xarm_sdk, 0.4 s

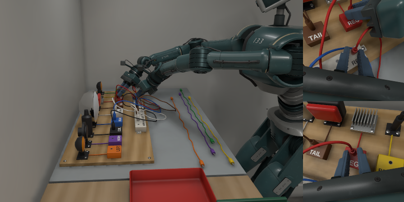R 694 -255 55, 62 35 -71, 50 -87 1, 18. L 596 -208 55, 57 -41 -71, -57 -82 0, 19. Base. Camera 514 1242 494, 1 -95 -30, -100 -1 0
right.set_servo_cartesian([693.8, -255.1, 54.8, 179.0, -45.0, 30.7])
right.set_gripper_position(136)
left.set_servo_cartesian([595.5, -208.2, 55.0, 179.6, -44.7, -34.7])
left.set_gripper_position(146)
base.move(0.0, 0.0, 0.0)

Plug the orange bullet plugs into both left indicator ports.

right.set_servo_cartesian([689.4, -257.3, 64.3, 179.0, -45.0, 30.7])
right.set_gripper_position(167)
left.set_servo_cartesian([590.9, -204.1, 65.7, 179.6, -44.7, -34.7])
left.set_gripper_position(203)
base.move(-0.1, 0.0, 0.0)
